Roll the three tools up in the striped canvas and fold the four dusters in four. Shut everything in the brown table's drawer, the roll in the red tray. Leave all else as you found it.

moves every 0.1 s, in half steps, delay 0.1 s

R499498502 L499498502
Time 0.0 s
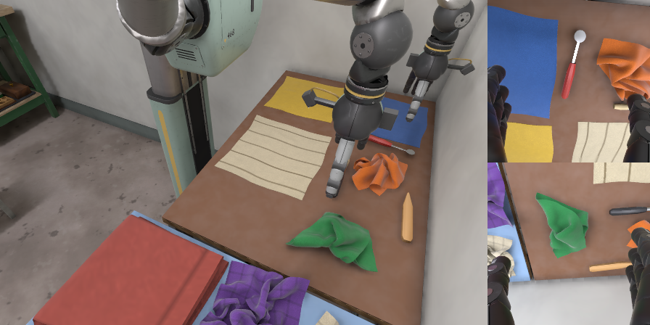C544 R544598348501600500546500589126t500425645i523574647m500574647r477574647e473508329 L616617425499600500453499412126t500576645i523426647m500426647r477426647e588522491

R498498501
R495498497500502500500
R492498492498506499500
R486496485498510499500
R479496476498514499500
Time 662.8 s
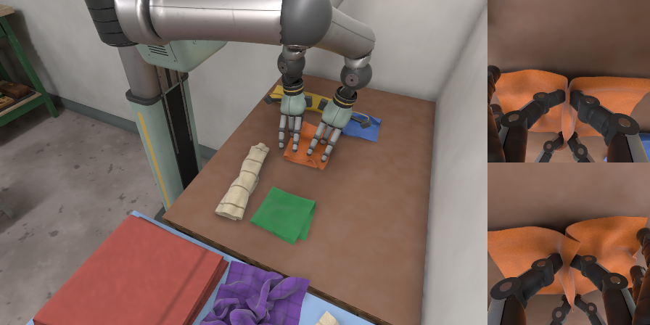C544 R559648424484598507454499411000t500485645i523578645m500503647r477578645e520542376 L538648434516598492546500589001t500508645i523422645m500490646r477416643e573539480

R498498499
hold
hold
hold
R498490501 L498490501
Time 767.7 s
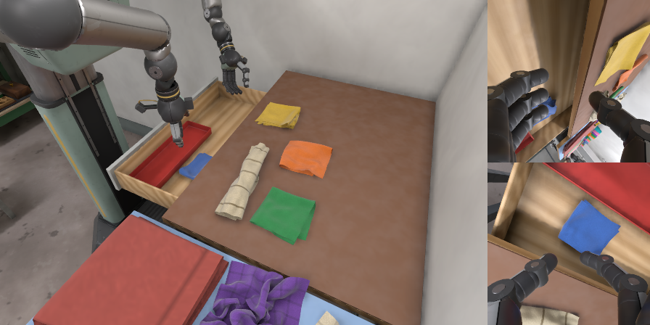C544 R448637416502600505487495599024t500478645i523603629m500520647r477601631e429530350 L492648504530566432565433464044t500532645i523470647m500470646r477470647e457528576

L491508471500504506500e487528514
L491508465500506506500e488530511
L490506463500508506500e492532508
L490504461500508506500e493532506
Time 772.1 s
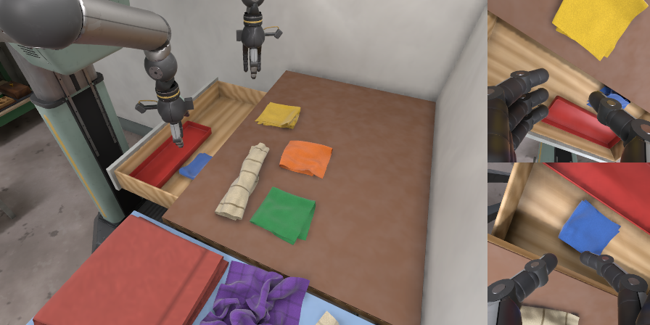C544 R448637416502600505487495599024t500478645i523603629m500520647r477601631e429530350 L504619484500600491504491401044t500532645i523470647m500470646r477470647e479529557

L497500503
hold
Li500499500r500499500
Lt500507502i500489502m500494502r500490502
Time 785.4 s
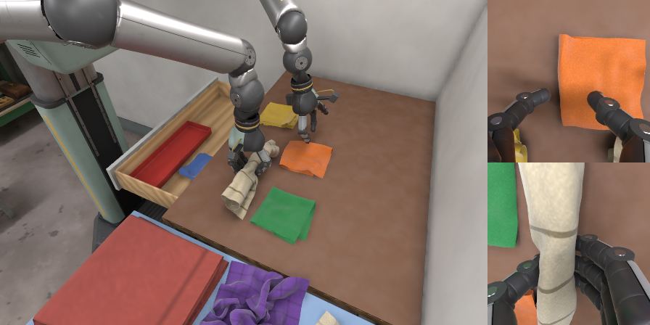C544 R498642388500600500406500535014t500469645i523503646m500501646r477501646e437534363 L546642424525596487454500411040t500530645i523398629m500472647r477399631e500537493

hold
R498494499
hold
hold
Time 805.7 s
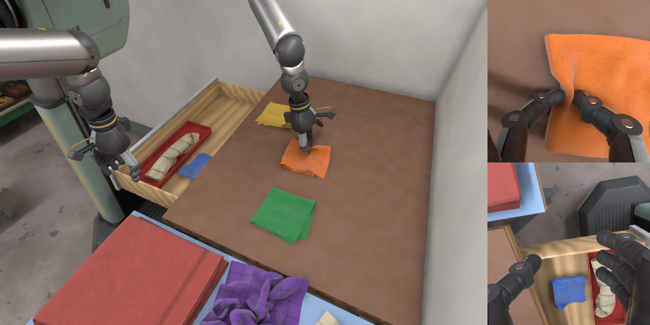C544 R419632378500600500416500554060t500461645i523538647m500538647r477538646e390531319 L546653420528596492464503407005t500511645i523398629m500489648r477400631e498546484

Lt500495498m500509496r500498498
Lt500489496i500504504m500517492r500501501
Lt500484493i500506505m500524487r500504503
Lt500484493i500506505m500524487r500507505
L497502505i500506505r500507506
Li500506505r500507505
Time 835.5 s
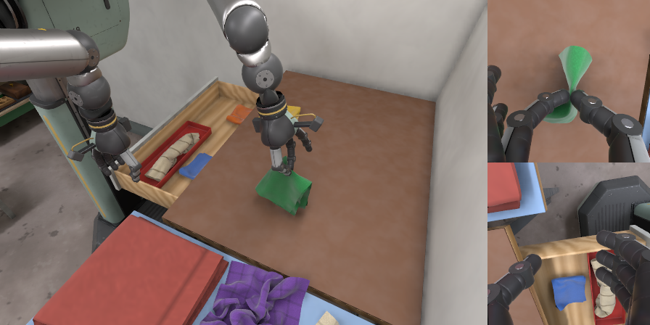C544 R419632378500600500416500554060t500461645i523538647m500538647r477538646e390531319 L520620367528595488453502411000t500511645i523422645m500493647r477422645e477538443

L483476531e522472529
L486482526e514474521
L490490519e507484513
hold
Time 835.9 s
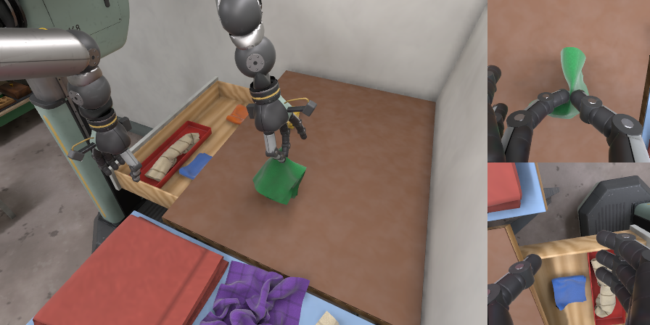C544 R419632378500600500416500554060t500461645i523538647m500538647r477538646e390531319 L517616372528595488454502411000t500511645i523422645m500493647r477422645e482531451

L499496502
hold
hold
hold
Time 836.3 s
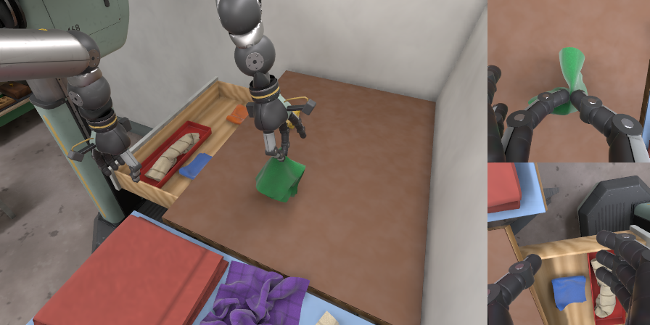C544 R419632378500600500416500554060t500461645i523538647m500538647r477538646e390531319 L517615372527595488454502411000t500511645i523422645m500493647r477422645e482530452

hold
hold
hold
hold
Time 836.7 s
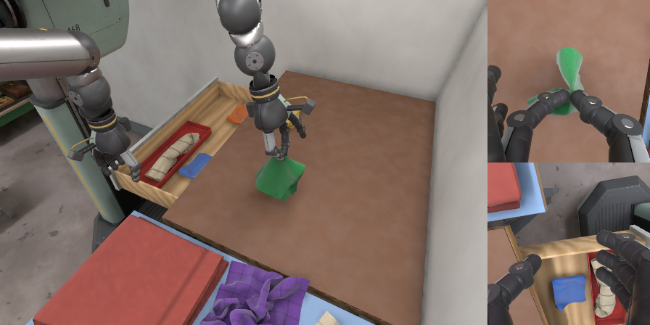C544 R419632378500600500416500554060t500461645i523538647m500538647r477538646e390531319 L517615372527595488454502411000t500511645i523422645m500493647r477422645e482530452

hold
hold
hold
hold
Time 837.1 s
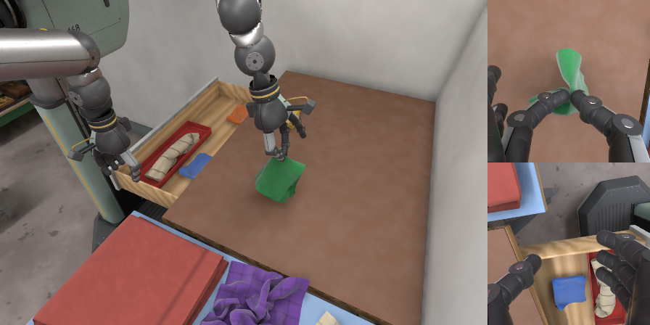C544 R419632378500600500416500554060t500461645i523538647m500538647r477538646e390531319 L517615372527595488454502411000t500511645i523422645m500493647r477422645e482530451

hold
hold
hold
hold
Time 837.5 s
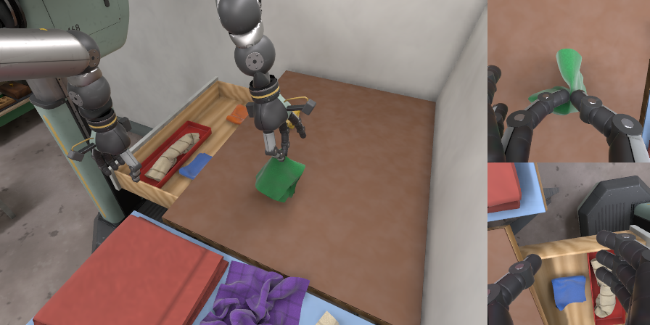C544 R419632378500600500416500554060t500461645i523538647m500538647r477538646e390531319 L517615372527595488454502411000t500511645i523422645m500493647r477422645e482530451

hold
hold
hold
hold
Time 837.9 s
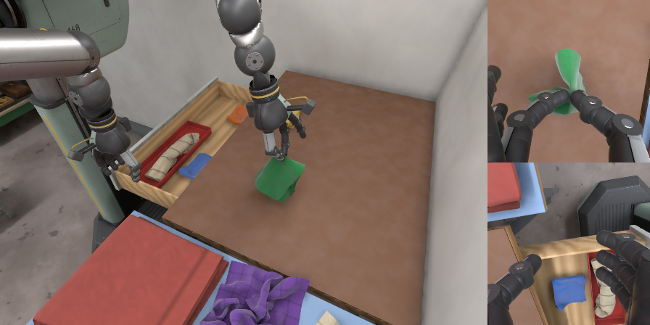C544 R419632378500600500416500554060t500461645i523538647m500538647r477538646e390531319 L517615372527595488454502411000t500511645i523422645m500493647r477422645e482530451

hold
hold
hold
hold
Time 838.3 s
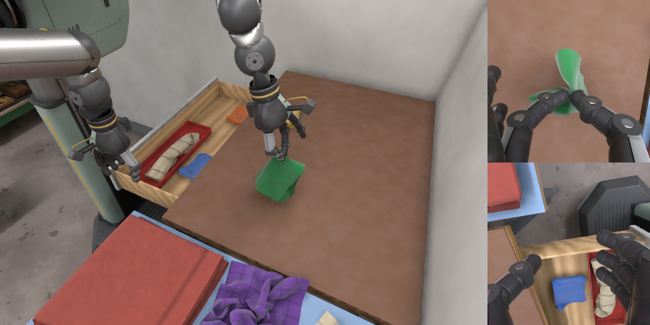C544 R419632378500600500416500554060t500461645i523538647m500538647r477538646e390531319 L517615372527595488454502411000t500511645i523422645m500493647r477422645e482530451

hold
hold
hold
hold
hold
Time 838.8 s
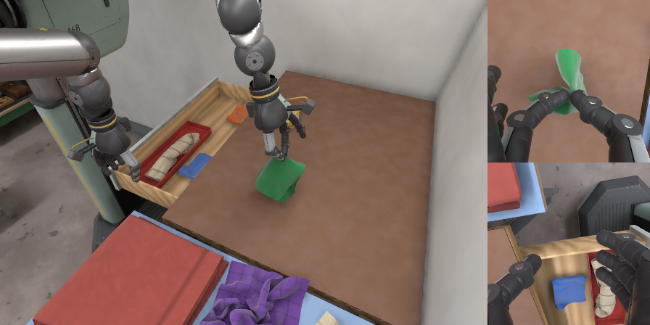C544 R419632378500600500416500554060t500461645i523538647m500538647r477538646e390531319 L517615372527595488454502411000t500511645i523422645m500493647r477422645e482530451

L497498505
L489496515500498500500e504492509
L480496528501498502500e510480522
L468496545499496504500e520480536
L461496558500496506500e522476546
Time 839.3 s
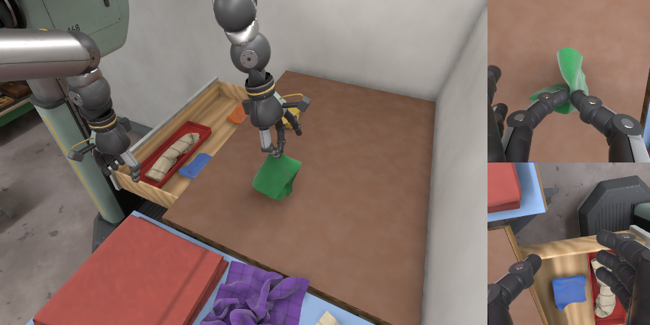C544 R419633378500600500416500554060t500461645i523538647m500538647r477538646e390531319 L514615376527596488455502411000t500511645i523422645m500493647r477422645e484528454

L458496561502496506500e520472544
L456496561502496508500e519478543
L458498561502496508500e517482543
L460500560502496508500e511476541
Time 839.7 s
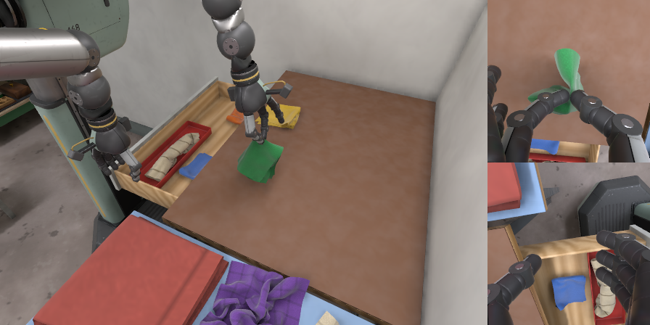C544 R419632378500600500416500554060t500461645i523538647m500538647r477538646e390530319 L505614389523597489457500410000t500511645i523422645m500493647r477422645e489522465

L460498560502496508500e511478541
L458498561502496508500
L458498562502496506500
L460500562502494506500
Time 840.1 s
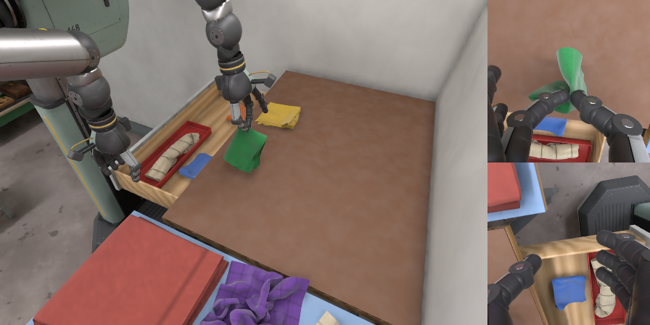C544 R419632378500600500416500554060t500461645i523538647m500538647r477538646e390531319 L496615402518598491460499408000t500511645i523422645m500493647r477422645e492517475

L460500562502494508500
L460502560504496507500e503486534
L460502560504494507500e497474530
L460502560502494508500e500484533
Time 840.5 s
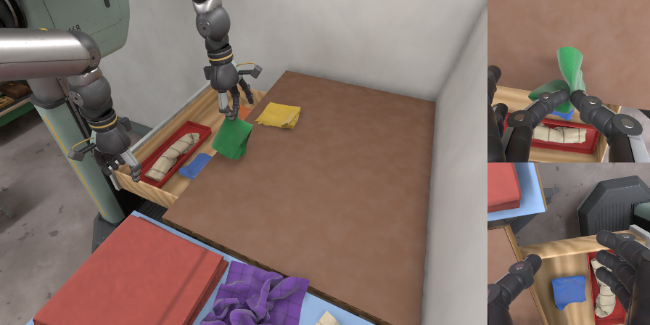C544 R419632378500600500416500554060t500461645i523538647m500538647r477538646e390531319 L487615415514599493464499407000t500511645i523422645m500493647r477422645e494516484

L460504562502494508500
L463508563504494507500
L467508564504494507500
L470510566502494506500
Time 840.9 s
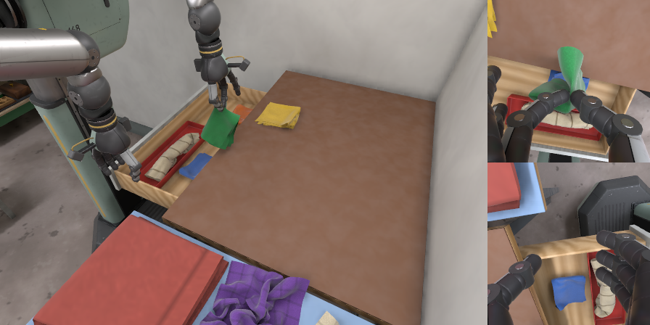C544 R419632378500600500416500554060t500461645i523538647m500538647r477538646e390531319 L478616428509599496469499405000t500511645i523422645m500493647r477422645e494514493

L471518565501494504500
L473526563503494503500
L478532557503494503500
L482538556501494504500
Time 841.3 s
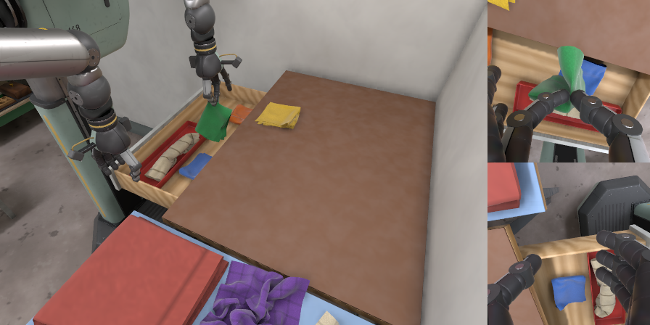C544 R419632378500600500416500554060t500461645i523538647m500538647r477538646e390531319 L472621442506600497473499404000t500511645i523422645m500493647r477422645e496517502

L490542556501494504500
L497542559501494502500
L507538558502494499500
L519532557
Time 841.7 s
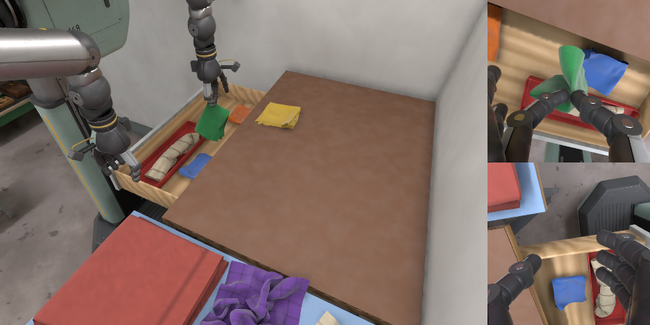C544 R419632378500600500416500554060t500461645i523538647m500538647r477538646e390531319 L471630454504600498478499403000t500511645i523422645m500493647r477422645e498524512

L525528558503496497500
L528526559503494497500
L528526561503496497500
L528526561503496497500
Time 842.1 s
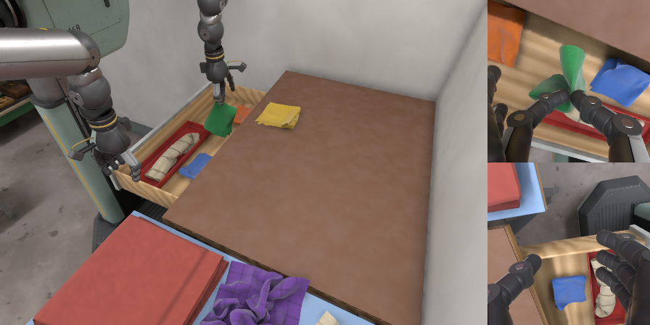C544 R419632378500600500416500554060t500461645i523538647m500538647r477538646e390531319 L477637467506600500481501402000t500511645i523422645m500493647r477422645e496530525

L528526561503496495500
L527526557504498493500
L529528555506500490500
L528530553507500488500e485532539
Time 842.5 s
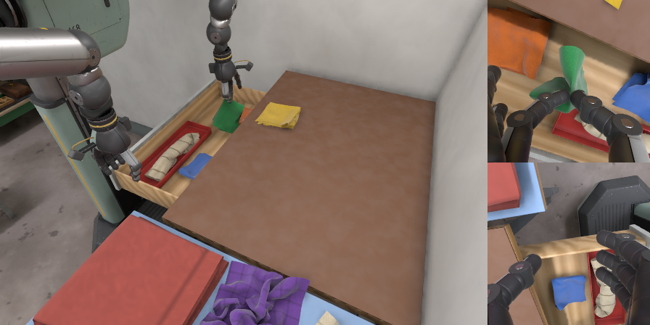C544 R419632378500600500416500554060t500461645i523538647m500538647r477538646e390531319 L483643480510599503483505402000t500511645i523422645m500493647r477422645e492535538

L522524544506500490500e487530530
L514518531504500493500
L506508515503500495500
L501500504
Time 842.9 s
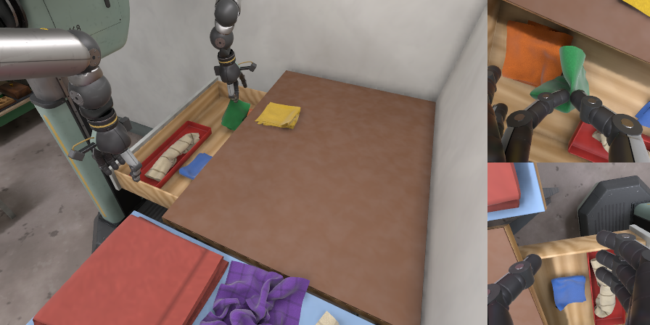C544 R419632378500600500416500554060t500461645i523538647m500538647r477538646e390531319 L488648488516599507483509402000t500511645i523422645m500493647r477422645e489541545

hold
hold
hold
hold
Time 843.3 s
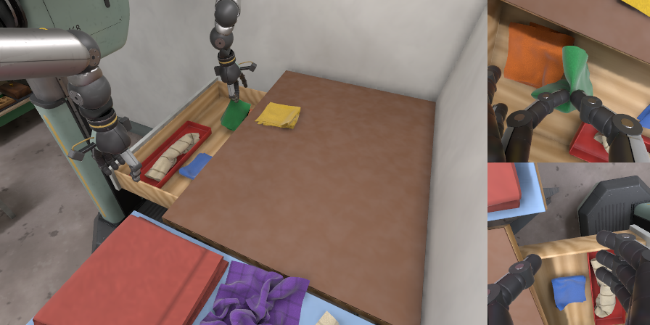C544 R419632378500600500416500554060t500461645i523538647m500538647r477538646e390531319 L488649489516598507483510402000t500511645i523422645m500493647r477422645e489541545

L498498499
L499498496
hold
hold
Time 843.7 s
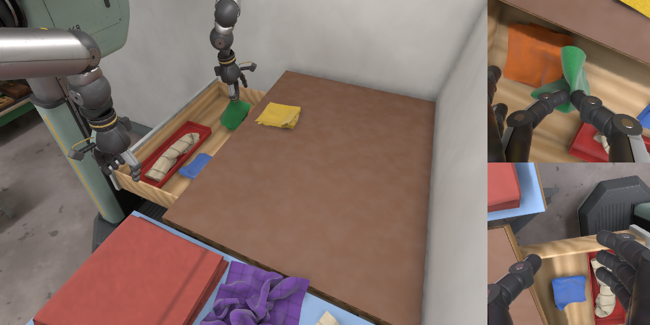C544 R419632378500600500416500554060t500461645i523538647m500538647r477538646e390531319 L488649488516598507483510402000t500511645i523422645m500493647r477422645e489541545

hold
hold
hold
hold
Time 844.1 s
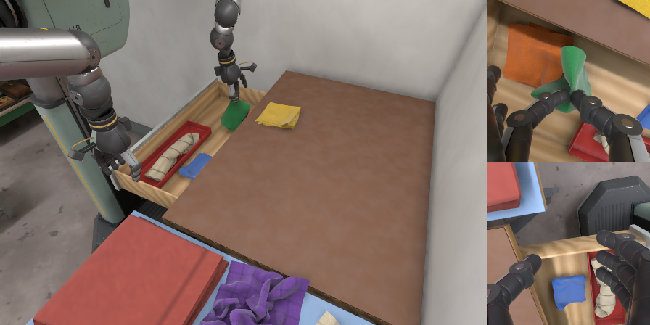C544 R419632378500600500416500554060t500461645i523538647m500538647r477538646e390531319 L488649488516598507483510402000t500511645i523422645m500493647r477422645e490541545

hold
hold
hold
hold
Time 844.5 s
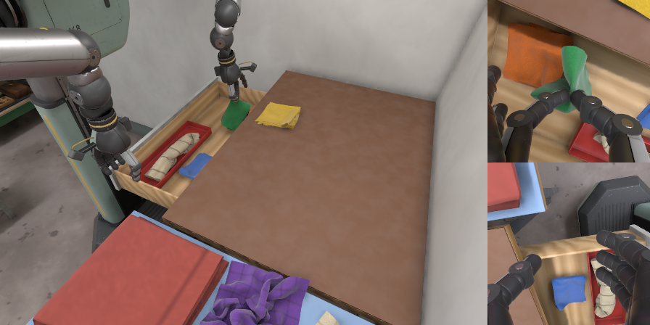C544 R419632378500600500416500554060t500461645i523538647m500538647r477538646e390531319 L488649488516598507483510402000t500511645i523422645m500493647r477422645e489541545

L498506499499500496500
L497516497500500494500
L494526491502502493500
L493534487504502491500
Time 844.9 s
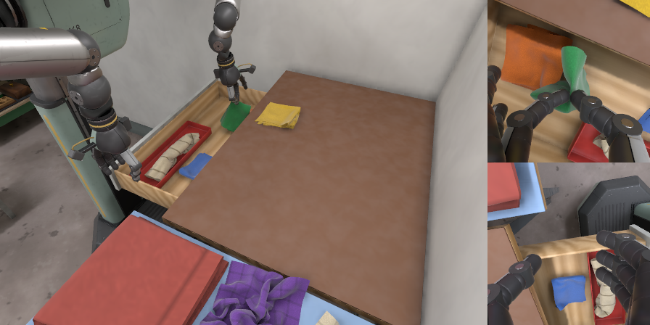C544 R419632378500600500416500554060t500461645i523538647m500538647r477538646e390531319 L488651487519598507484511402000t500511645i523422645m500493647r477422645e490542543

L490534484503502489500
L486530479501502489500
L485524473501500489500
L482522472502500491500
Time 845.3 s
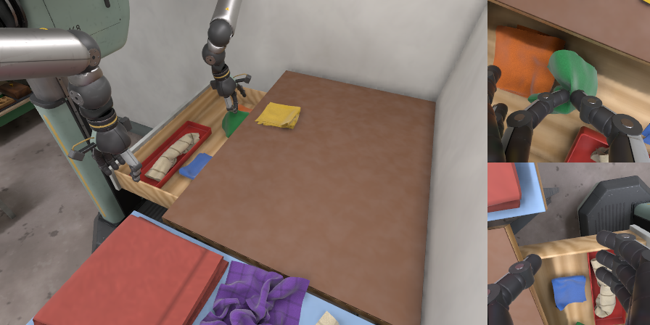C544 R419632378500600500416500554060t500461645i523538647m500538647r477538646e390531319 L486659483526596509483514402000t500511645i523422645m500493647r477422645e495547532

L482520470502502491500
L482520470500502492500
L482520470500502494500
L482522472502502493500
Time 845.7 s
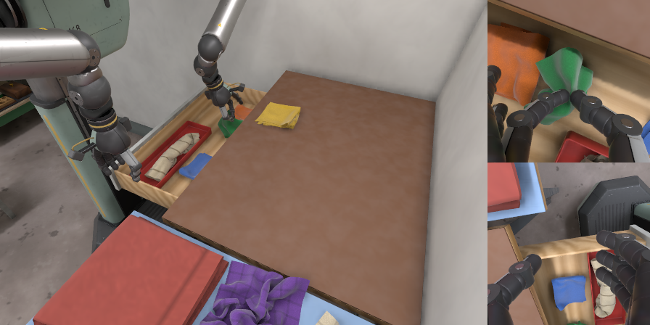C544 R419632378500600500416500554060t500461645i523538647m500538647r477538646e390531319 L483664477532594510483516403000t500511645i523422645m500493647r477422645e499552517

L483524473502502493500
L483524473503500495500
L483524473503500495500
L483526475e491526440
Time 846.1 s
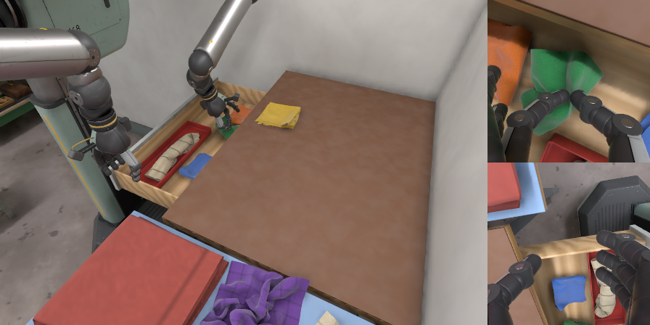C544 R419632378500600500416500554060t500461645i523538647m500538647r477538646e390531319 L479669470536593512483519403000t500511645i523422645m500493647r477422645e499559502

L485526475501502496500e487522443
L485526475501502496500e486518438
L483524473501500496500e482512430
L483524473503500495500e480518437
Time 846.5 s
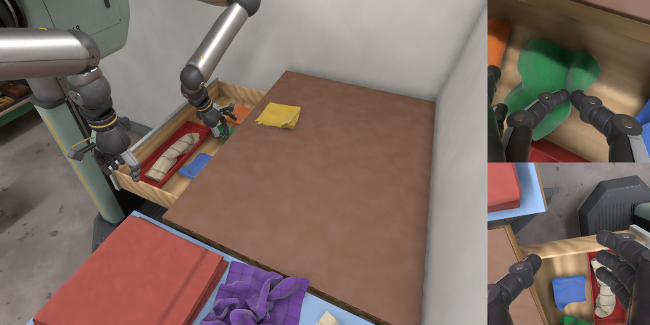C544 R419633378500600500416500554060t500461645i523538647m500538647r477538646e390531319 L476675465539591513483521404000t500511645i523422645m500493647r477422645e497564488

L484522471503502495500e478522448
R499500502 L483522475503500497500
L486516479
L490510484e488504470
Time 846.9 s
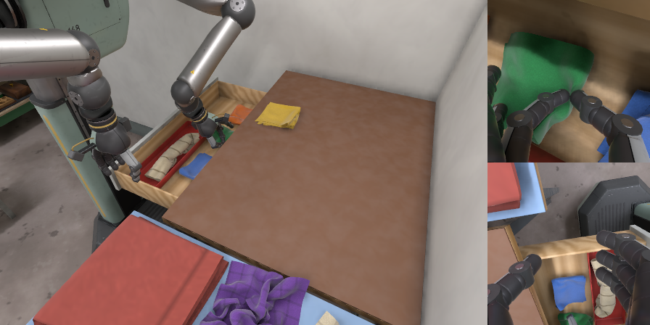C544 R419632378500600500416500554060t500461645i523538647m500538647r477538646e390531319 L473680458541590515483524404000t500511645i523422645m500493647r477422645e493569476

L494504491e492496477
hold
hold
hold
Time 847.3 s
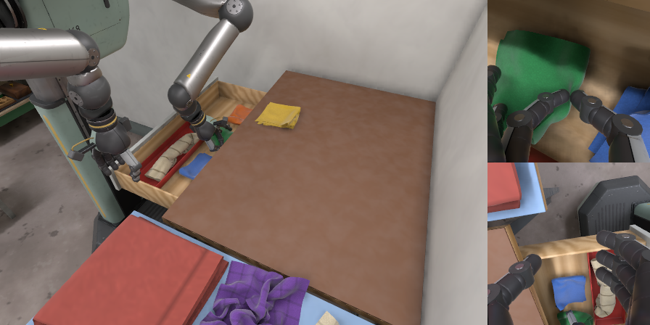C544 R419632378500600500416500554060t500461645i523538647m500538647r477538646e390531319 L472681456542590515484524404000t500511645i523422645m500493647r477422645e491569471

hold
hold
L501500502
L501500504
hold
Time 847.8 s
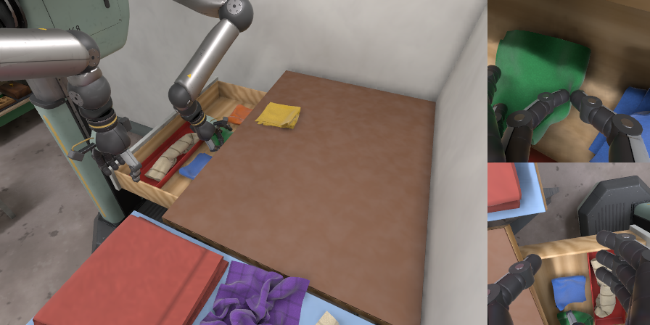C544 R419632378500600500416500554060t500461645i523538647m500538647r477538646e390531319 L472681457542590515483524404000t500511645i523422645m500493647r477422645e491569472

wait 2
Lt500487494i500498499m500521488r500498499
Lt500498497i500488494m500507494r500489494
Lt500510500i500486492m500490499r500483490
Lt500514500i500483489m500484499r500481488
Lt500515502i500487491m500482501r500484489
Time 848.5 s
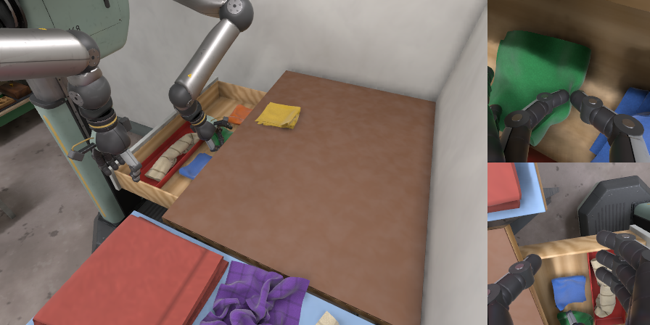C544 R419632378500600500416500554060t500461645i523538647m500538647r477538646e390531319 L472681457541590515483523404001t500511644i523414641m500493646r477414641e491569472

Lt500509501i500489491m500489501
Li500493494
Lt500501500r500498498
hold
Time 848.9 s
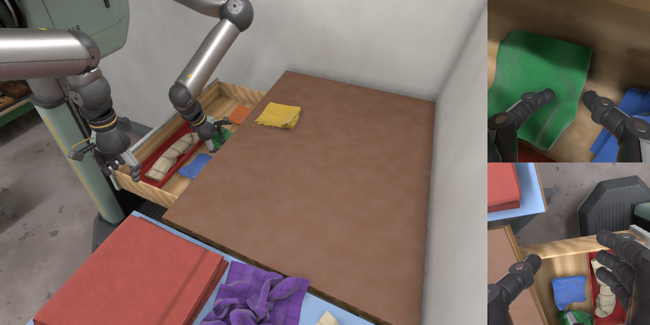C544 R419632378500600500416500554060t500461645i523538647m500538647r477538646e390531319 L472681457541590515483523404030t500524645i523400631m500477647r477399630e491569472

hold
L498498501
L497498497496500501500
L494498493493500504500i500499500
L494498491491500504500
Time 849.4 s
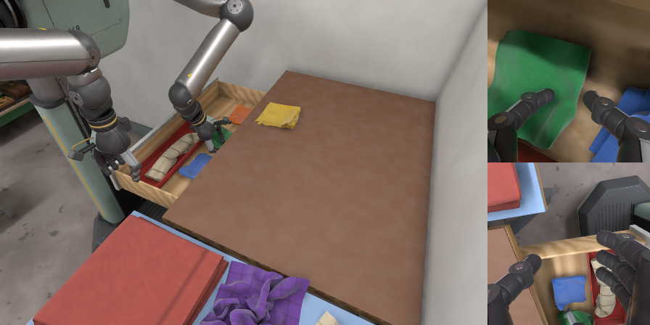C544 R419632378500600500416500554060t500461645i523538647m500538647r477538646e390531319 L472681456541590514483522404030t500525645i523398629m500477647r477398629e491569472

L493498489489500505500
L491498488487500507500
L491500490487500507500
L492500492489500505500e511502541
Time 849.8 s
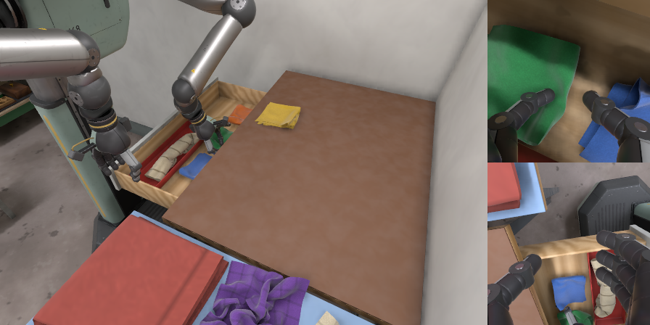C544 R419632378500600500416500554060t500461645i523538647m500538647r477538646e390531319 L471681453537592507483514403030t500525645i523397629m500477647r477398629e493568477

L494496493489500505500e510504547
L495492495487500507500e514500552
L495484495487502507500e515498556
L495470495489502505500e512498561
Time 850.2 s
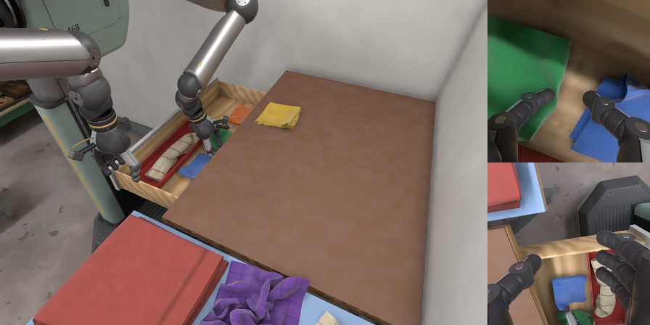C544 R419633378500600500416500554060t500461645i523538647m500538647r477538646e390531319 L469681451533594499482505402030t500525645i523397629m500477647r477398629e495568486

L494462500491500504500e509492558
L495464503493502506500e510480545
L499464504496506507500
L500462506500508506500
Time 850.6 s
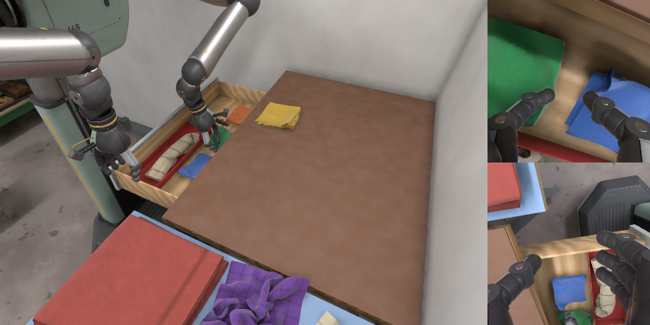C544 R419632378500600500416500554060t500461645i523538647m500538647r477538646e390531319 L469674451529595492481497402030t500525645i523397629m500477647r477398629e497566497

L501462512504510507500
L505466517504510507500
L507468519503510505500
L508470523503510505500
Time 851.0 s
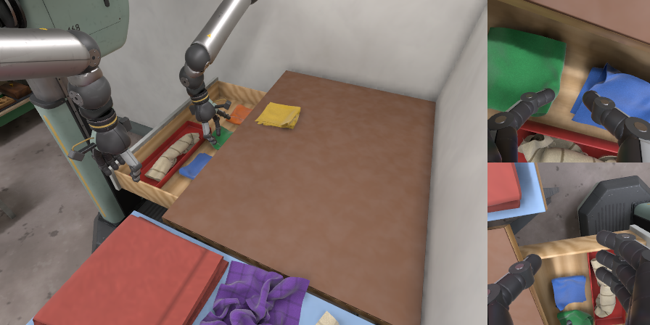C544 R419632378500600500416500554060t500461645i523538647m500538647r477538646e390531319 L469666453523597491474497403030t500525645i523397629m500477647r477398629e499559504

L508470525503508505500
L510470524502508506500
L511474526502508506500
L511476528503506505500
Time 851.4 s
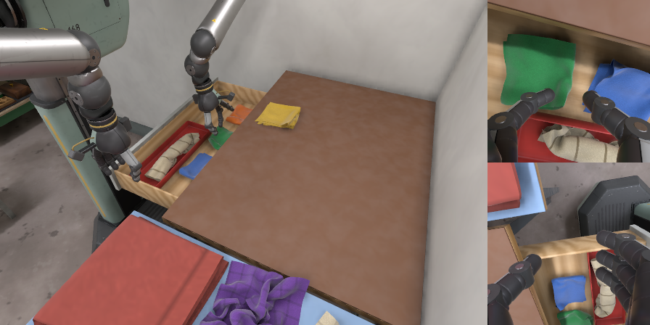C544 R419632378500600500416500554060t500461645i523538647m500538647r477538646e390531319 L471659458519598491468498405030t500525645i523397629m500477647r477398629e499552514

L508478525503506503500
L507484519503504503500
L504490514
L502496506500502500500
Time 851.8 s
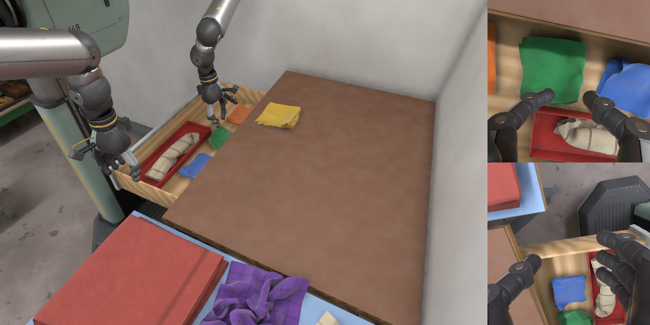C544 R419632378500600500416500554060t500461645i523538647m500538647r477538646e390531319 L473655463515599492464498407030t500525645i523397629m500477647r477398629e498548523

hold
L498498501500500500500
hold
hold
hold
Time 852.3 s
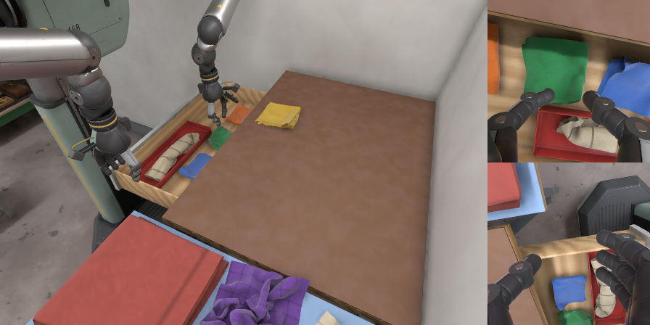C544 R419632378500600500416500554060t500461645i523538647m500538647r477538646e390531319 L474654464515599492463498407030t500525645i523397629m500477647r477398629e498548524

L499500502502502499500t500498500m500502500
L499500504502504499500t500495500m500505500
L499500504504508499500
L499500504504510499500t500495500m500505500
L499500504503510497500t500495500m500505500
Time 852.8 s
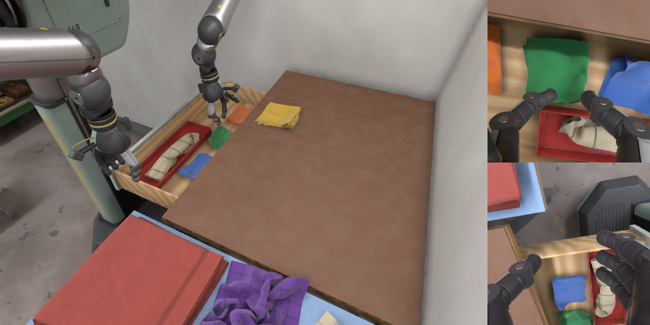C544 R419632378500600500416500554060t500461645i523538647m500538647r477538646e390531319 L474655464515599494460500408023t500521645i523397629m500480647r477398629e498548524

L498502507503510497500t500495500m500505500
L498502507506510498500t500495500m500505500
L497504505506510498500t500495500m500505500
L497504503504510499500t500498499m500502499
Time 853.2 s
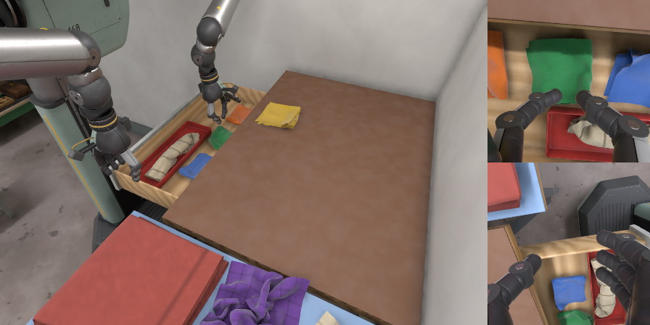C544 R419632378500600500416500554060t500461645i523538647m500538647r477538646e390531319 L474655465516599496453504412013t500516645i523397629m500486647r477398629e498548522

L497504505504510499500t500494498i500502501m500509497r500502502
L497506505503510497500t500498500i500501500m500502500r500499500
L497506505505512497500t500495499i500501501m500507498r500501501
L499506502506510498500t500501501i500498499m500498501r500499499e504498483
